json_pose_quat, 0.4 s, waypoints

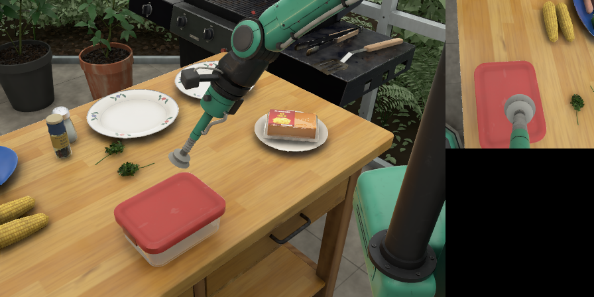R 181 528 193, -7 50 -86, 74 61 30, 40. Camera -497 395 733, 80 6 -60, 7 -100 0
{"arm": {"position": [0.181, 0.528, 0.193], "rotation": [0.136, -0.381, -0.886, -0.226], "gripper": 0.040}}

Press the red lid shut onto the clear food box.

{"arm": {"position": [0.180, 0.525, 0.195]}}
